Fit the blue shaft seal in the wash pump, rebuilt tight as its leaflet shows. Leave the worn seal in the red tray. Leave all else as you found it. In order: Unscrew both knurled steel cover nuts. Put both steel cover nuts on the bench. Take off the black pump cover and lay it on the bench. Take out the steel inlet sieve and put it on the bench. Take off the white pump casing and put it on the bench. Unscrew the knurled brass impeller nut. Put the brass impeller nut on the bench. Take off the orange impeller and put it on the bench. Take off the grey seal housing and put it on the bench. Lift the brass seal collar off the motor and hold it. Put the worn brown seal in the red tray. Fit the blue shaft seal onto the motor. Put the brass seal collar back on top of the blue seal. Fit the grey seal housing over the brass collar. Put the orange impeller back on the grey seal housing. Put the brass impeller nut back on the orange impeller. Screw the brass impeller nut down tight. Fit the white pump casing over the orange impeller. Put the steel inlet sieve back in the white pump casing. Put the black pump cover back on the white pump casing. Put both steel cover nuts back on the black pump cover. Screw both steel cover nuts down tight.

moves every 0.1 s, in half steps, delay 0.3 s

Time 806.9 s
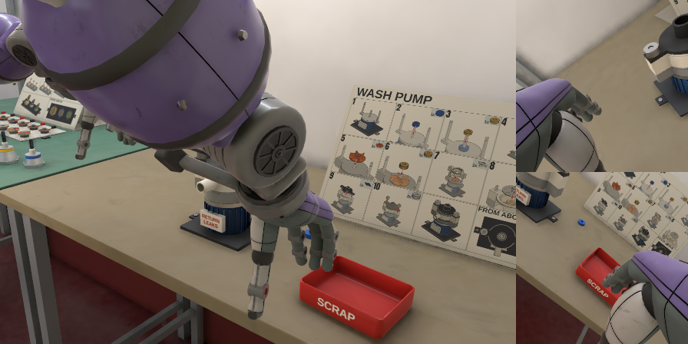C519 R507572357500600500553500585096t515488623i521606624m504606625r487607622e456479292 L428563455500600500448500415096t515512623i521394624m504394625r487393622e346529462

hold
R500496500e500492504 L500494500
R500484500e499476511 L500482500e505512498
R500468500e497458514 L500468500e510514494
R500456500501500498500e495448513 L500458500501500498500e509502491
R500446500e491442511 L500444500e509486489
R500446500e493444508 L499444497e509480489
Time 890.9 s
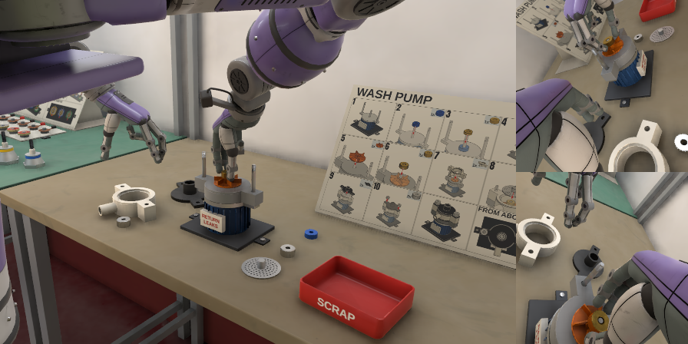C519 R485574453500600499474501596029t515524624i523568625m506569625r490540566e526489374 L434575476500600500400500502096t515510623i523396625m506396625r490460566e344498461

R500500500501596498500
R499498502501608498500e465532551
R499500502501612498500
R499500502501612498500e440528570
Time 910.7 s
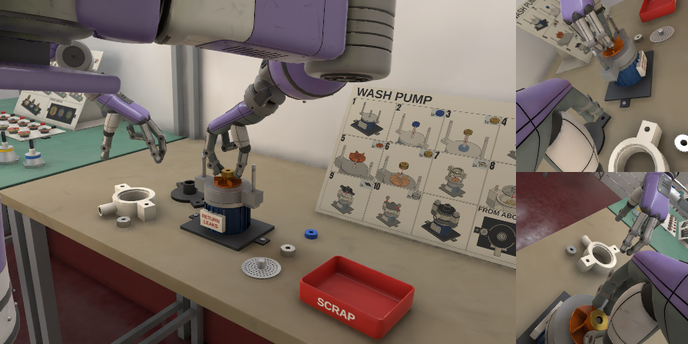C519 R486573454501600499419501559028t516525625i524568625m506568625r490541561e525505374 L434575477500600500400500502096t515510623i523396625m506396625r490460566e344498461

R500498500502552501500e496444507
R498500499499552502500
R498500499499554502500
R498502499500560500500
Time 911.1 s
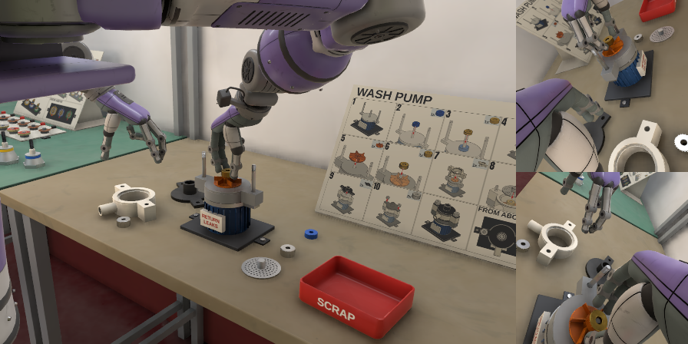C519 R486573454501600500453500588029t515525625i524568625m506568625r490540565e527493373 L434575476500600500400500502096t515510623i523396625m506396625r490460566e344498461

R502498501500562500500
R502498501500572500500e494532510
R501500503500590500500
R498500503501606498500e466534552
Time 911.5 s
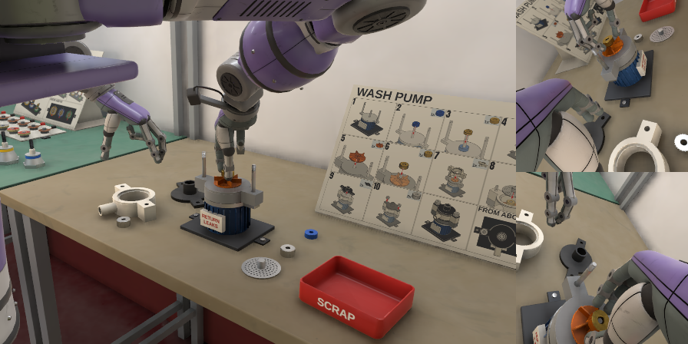C519 R486573453500600499493501600029t515525625i524568625m506568625r490540566e527495373 L434575476500600500400500502096t515510623i523396625m506396625r490460566e344498461

R499500502501614498500
R500500500501612498500e442528571
R498502499498612499500
R498502499498602499500
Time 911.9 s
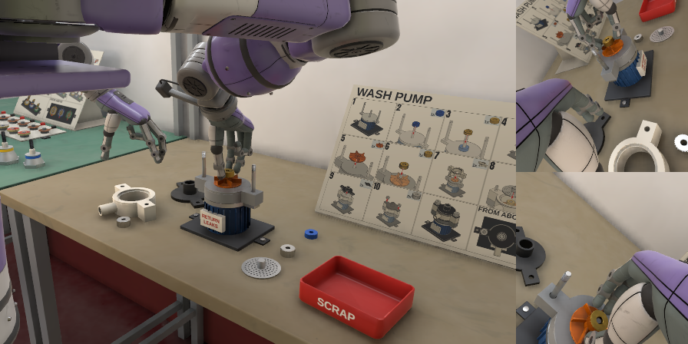C519 R486573454499600500561500579029t515525625i524568625m506568625r490540566e521502381 L434575476500600500400500502096t515510623i523396625m506396625r490460566e344498461

R498502499498580499500e448524544
R498502499498552499500
R498500499498524499500
hold
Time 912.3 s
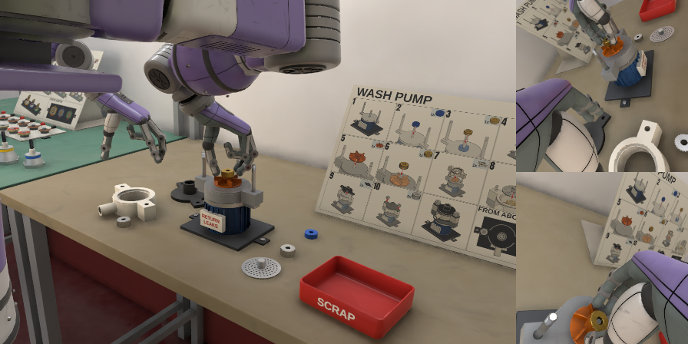C519 R486573454500600501599500516029t515525625i524568625m506568625r490540566e509508393 L434575477500600500400500502096t515510623i523396625m506396625r490459566e344498461

hold
Rt500503500i500499500m501498500
R500500500500498500500t500506500i500497500m501496500
Rm500496500
R500500500500496500500t500505500i500497500m500495500
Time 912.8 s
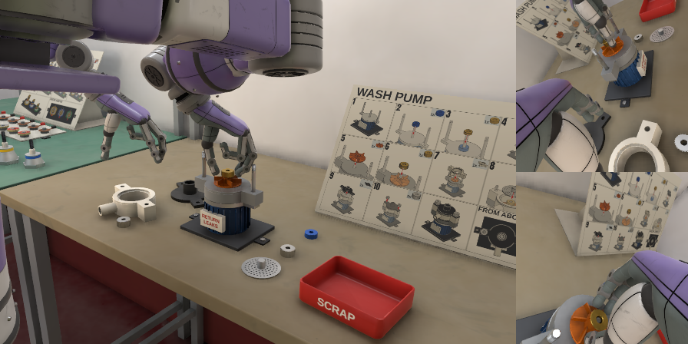C519 R486573454500600500600500510029t515525625i524568625m506568625r490540566e507508395 L434575476500600500400500502096t515510623i523396625m506396625r490460566e344498461

R500500500500494500500t500505500i500497500m500495500
R500500500500490500500t500500499i500497501m500501500
R500502500500478500500t500499499i500497500
R500502500500462500500i500495500m500501499
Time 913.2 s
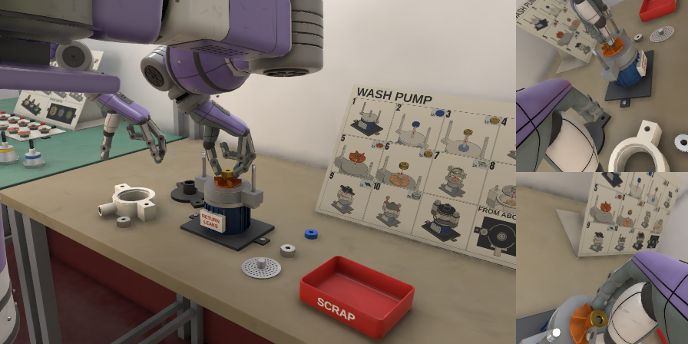C519 R486573454500600500599500512019t515530625i524565625m506564626r490540566e507508394 L434575476500600500400500502096t515510623i523396625m506396625r490460566e344498461

R500500500500434500500t500501500i500499500m500499500e541476468
R500498500499406502500t500506499i499498499m500497499
R501500498499394502500t500510498i499496499m500495499r500500497e561468436
R501500498500388500500t499510497i499495498m500495498
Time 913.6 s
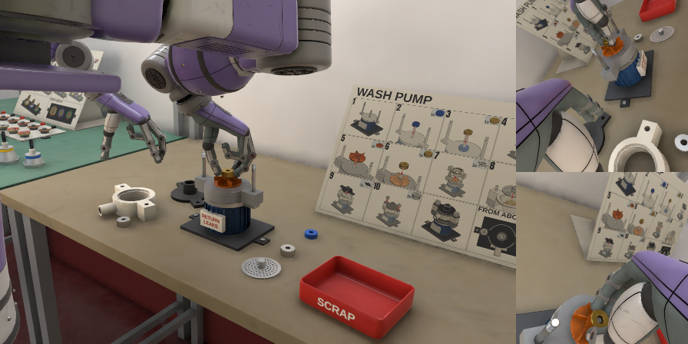C519 R486573454500600500594500533019t516529624i524562626m506565625r490540566e513506390 L434575477500600500400500502096t515510623i523396625m506396625r490460566e344498461

R503498499502390501500t499511497i499494498r500500497e550468434
R503500499502392501500t499512496m499495498r500500497
R503498499500406500500t499514496i499494498m499494498
R503498499499420502500t499513496r500500497e506450490
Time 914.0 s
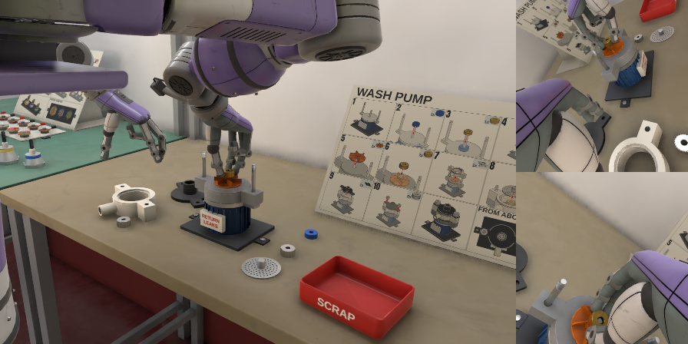C519 R485573454501600499544500590017t517531624i524561625m507563625r490540563e524499377 L434575476500600500400500502096t515510623i523396625m506396625r490460566e344498461

R502500501501430503500r500501497e490436510
R503498502502440501500t498512496
R504498505502450501500e494488506
R503498506500456500500r500501498e509538491
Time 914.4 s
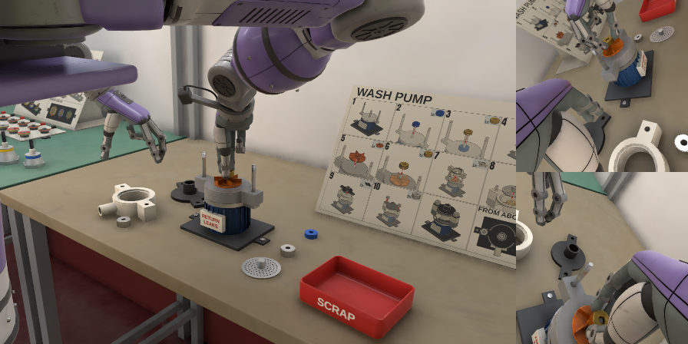C519 R485573453500600499480501598015t517532624i523561625m505563625r490540559e526489374 L434575476500600500400500502096t515510623i523396625m506396625r490460566e344498461

R503498504500456500500e514568483
R503498504500454500500e508576486
R502498505500438500500m501495498r500501499e495588497
R503498504501420503500e479588518
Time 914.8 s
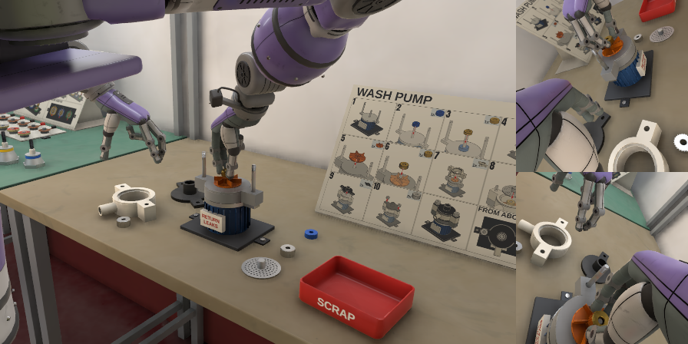C519 R485573453501600500442501582016t517531624i523560625m505563625r490542556e527494373 L434575476500600500400500502096t515510623i523396625m506396625r490460566e344498461

R503498504501406503500
R502498505499396502500t497514496i499495499
R500498504500392500500
R498498503500390500500
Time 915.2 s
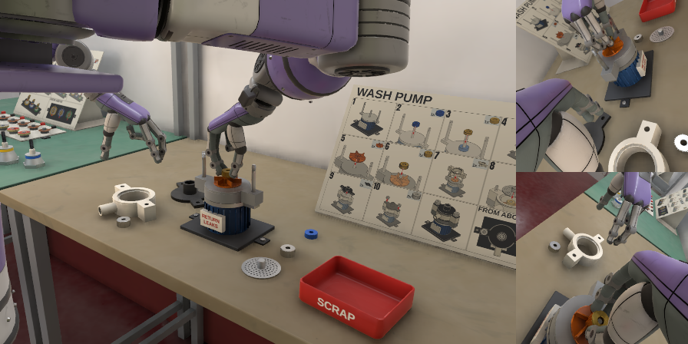C519 R486573453501600500412501548016t517531624i524561625m506563625r490543556e523510377 L434575476500600500400500502096t515510623i523396625m506396625r490460566e344498461

R496498503499400502500t496512496e402490594
R495498504497422501500
R495498504498446499500
hold
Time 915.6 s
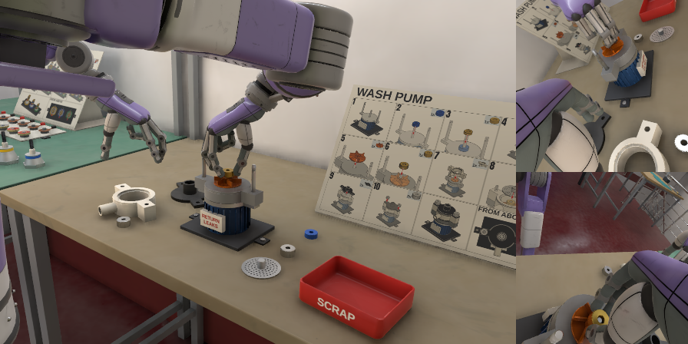C519 R486573453500600501404500473016t517532624i524561625m507564625r490543556e506511395 L434575476500600500400500502096t515510623i523396625m506396625r490460566e344498461

hold
R495498502500498500500
hold
hold
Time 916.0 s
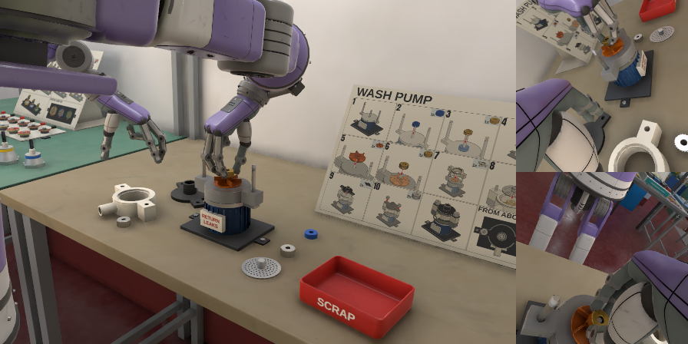C519 R486573454500600500417500445016t516532624i524561625m507564625r490543556e497510401 L434575476500600500400500502096t515510623i523396625m506396625r490460566e344498461

R499500502
hold
hold
hold
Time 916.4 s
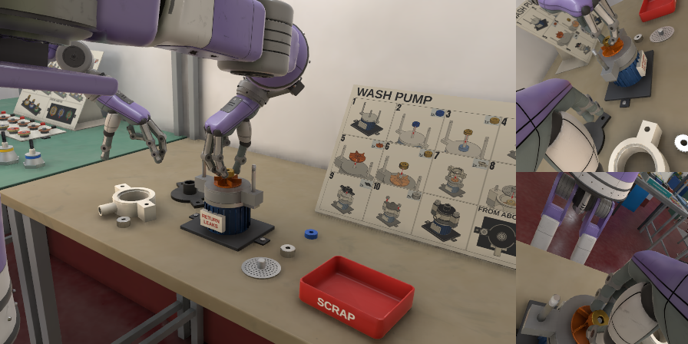C519 R486573453500600500417500444016t516532624i524561625m507564625r490543556e497510401 L434575476500600500400500502096t515510623i523396625m506396625r490460566e344498461

R495500502500504500500t498507498i499496499m500496499
R494498503500510500500t500501500i500499500m500499500
R494498503500520500500t500499500i500501500m500501500
R495500502500534500500t500499500i500502500m500502500
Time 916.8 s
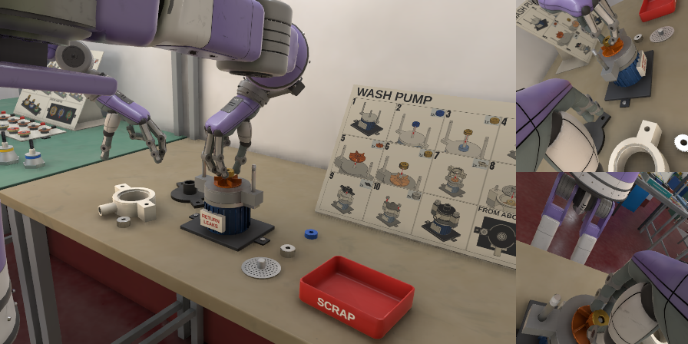C519 R487573453500600500417500444016t515532624i524561625m507564625r490543556e498510401 L434575476500600500400500502096t515510623i523396625m506396625r490459566e344498461

R496500503499566502500t499499500i499502500m500502500
R497500501499594502500t499498500i500502500m500503500e591506418
R501500498502608501500t500497500i500503500m500503500
R499498497502612501500m500502500
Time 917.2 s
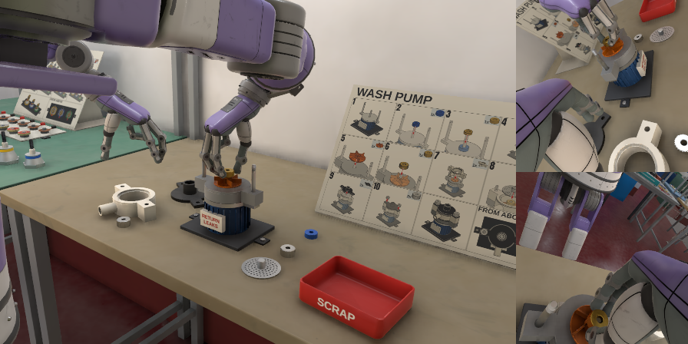C519 R486573454501600500408501462021t516529624i524564626m507566625r490543556e506511394 L434575477500600500400500502096t515510623i523396625m506396625r490460566e344498461

R498496499501608503500i500504500r500499503e563478416
R497498501501604503500t500499500r500499505e548438442
R499498502502586501500r500499505e529414473
R501500498501568503500r500499506e510416494
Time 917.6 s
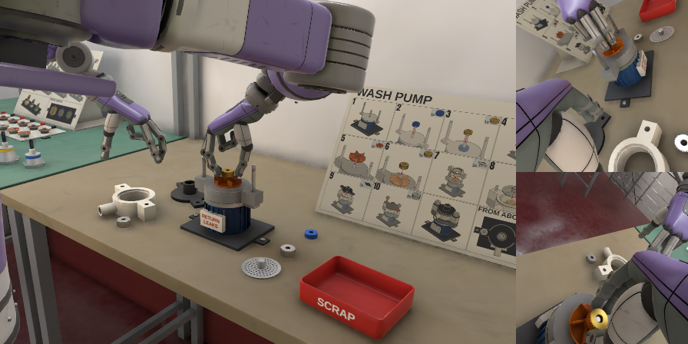C519 R486573454502600500407502537027t515526624i524567626m507569625r490543556e523509376 L434575476500600500400500502096t515510623i523396625m506396625r490460566e344498461

R501498498502556501500r500499505
R501500498502552501500r500499504e494448506
R497502498499552502500
R498500499499556502500
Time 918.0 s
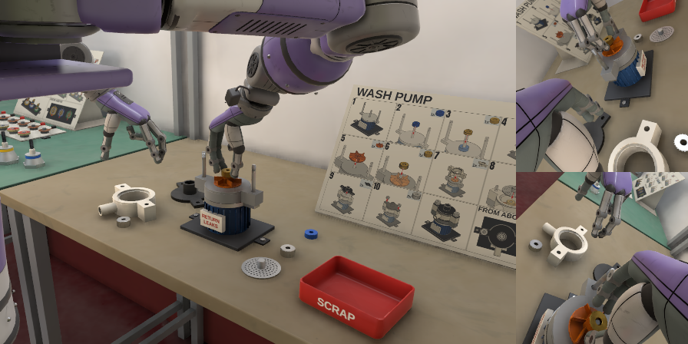C519 R486573454501600499444501583029t515525624i524569626m507569625r490541563e526492373 L434575477500600500400500502096t515510623i523396625m506396625r490460566e344498461

R499500502500558500500
R502500501501560498500
R501498503501576498500
R501498503502596501500e480538532
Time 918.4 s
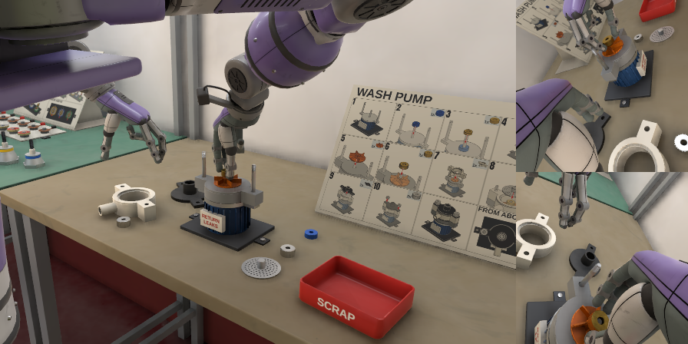C519 R485573453500600499479501598029t515525624i524569626m507569625r490540566e527492373 L434575476500600500400500502096t515510623i523396625m506396625r490460566e344498461

R499500502502608501500
R499500502501610498500e451530567
R500500500499610497500
R500502500498610499500e434530569
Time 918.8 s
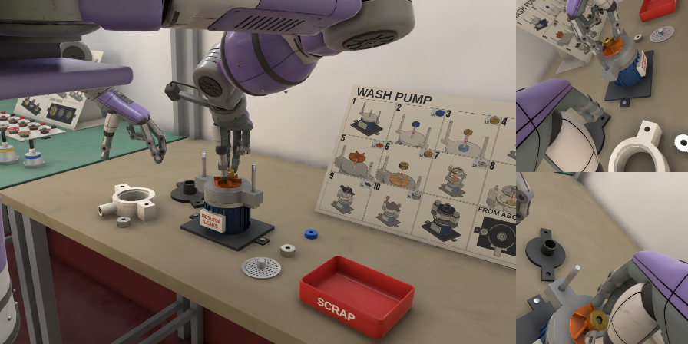C519 R486573454499600500539500592029t515525624i524569626m507569625r490540566e523500379 L434575476500600500400500502096t515510623i523396625m506396625r490460566e344498461

R498502499498596499500
R498502499498576499500
R498502499498546499500
R498500499498518499500
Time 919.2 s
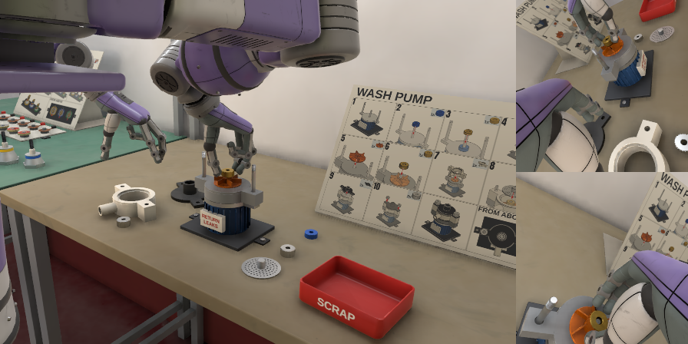C519 R486573454499600501593500538029t515525624i524569626m507569625r490540566e511506391 L434575477500600500400500502096t515510623i523396625m506396625r490460566e344498461

hold
R501500498
Rt500501500i500497500m500498500
Rt500505500i500493500m500495500
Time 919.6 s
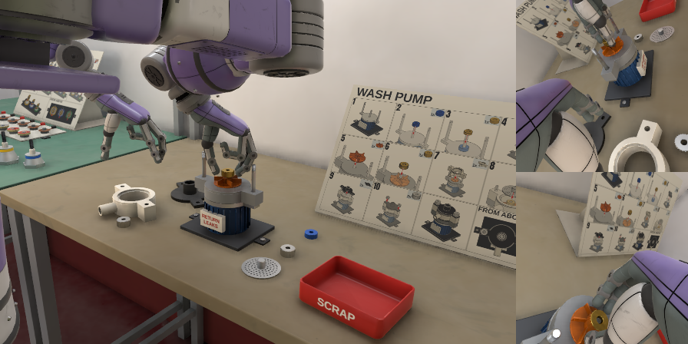C519 R485573454500600500599500510029t515525624i524569626m507569625r490540566e507509394 L434575477500600500400500502096t515510623i523396625m506396625r490460566e344498461

Rm500495500
Rt499504500i500493500m500494500
R500500500500498500500t499504500i500493500m500494500
R500500500500494500500t500501499i499497499m500498499
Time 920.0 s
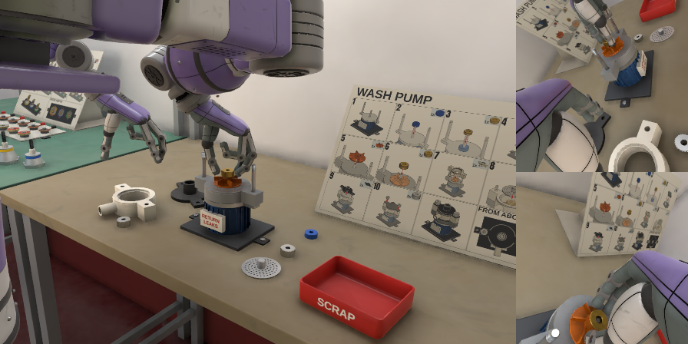C519 R486573454500600500599500511022t516528624i524565626m507566626r490540566e507509394 L434575476500600500400500502096t515510623i523396625m506396625r490460566e344498461

R499502502499492502500t501508498i499496498m499497498r500500499
R497502501499482502500t501515496i498493497m499494497r500500497
R498500499500470500500t501517495i498492497m499492497e518484487
R500500500500444500500t501517495i498490497m500491497r500500497
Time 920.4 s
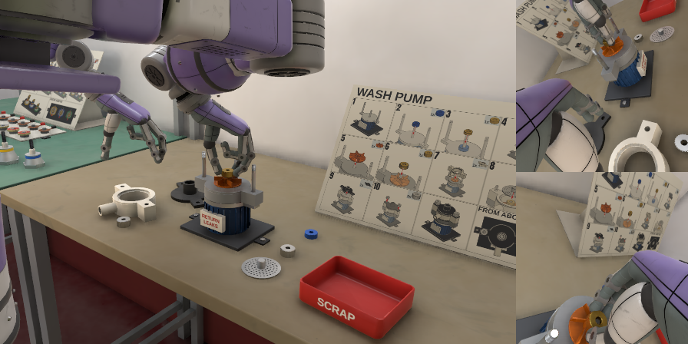C519 R486573454500600500599500513018t515529624i524561626m507563626r490540566e508508394 L434575477500600500400500502096t515510623i523396625m506396625r490460566e344498461

R500500500500414500500t501516495r500500497
R500500500500394500500e562468438
R500500500502390501500r500500497
R500500500502390501500e551468433
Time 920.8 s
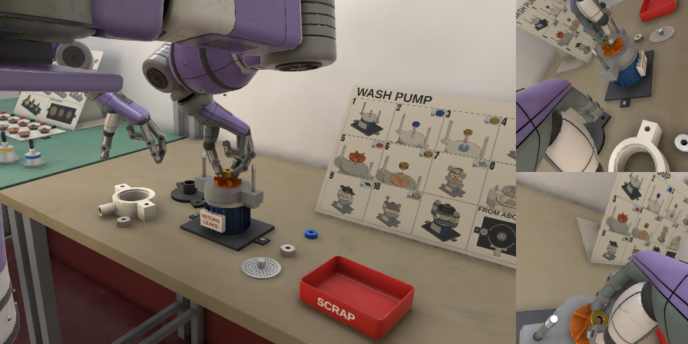C519 R486573454500600499590500543015t516531624i523561626m506562625r490540562e515505388 L434575477500600500400500502096t515510623i523396625m506396625r490460566e344498461

R500500500500390500500i499491497r500501497
R500500500499400502500
R500500500499420502500e511458484
R498500499499428502500t500517494r500501499e496440507
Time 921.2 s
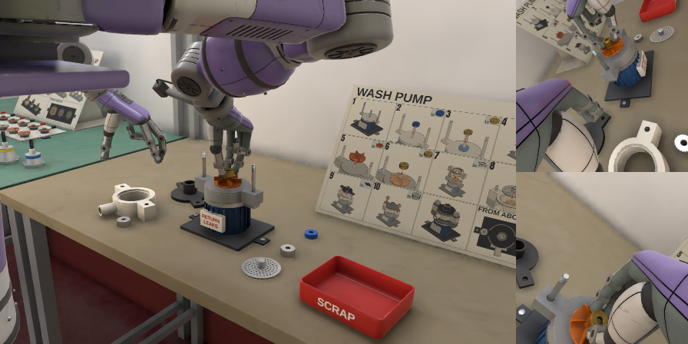C519 R486573454501600500531500595015t516531624i523560626m506562626r490540559e525497375 L434575476500600500400500502096t515510623i523396625m506396625r490460566e344498461

R498500499499436502500
R502500501502446501500
R501500503502454501500t501516495m500491496r500501499e504524493
R501500503500456500500e512564482
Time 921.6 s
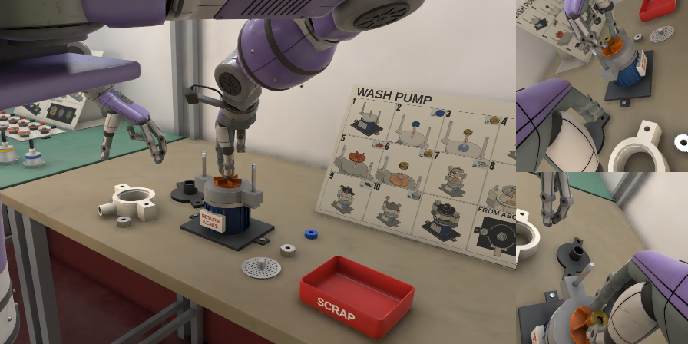C519 R486573453501600499472501596015t515531624i524560626m506562626r490542557e525487375 L434575477500600500400500502096t515510623i523396625m506396625r490460566e344498461

R501500503500454500500e511574484
R501500503500442500500e501584494
R502498501500424500500e485592510
R502500501500410500500i498492497m499493497
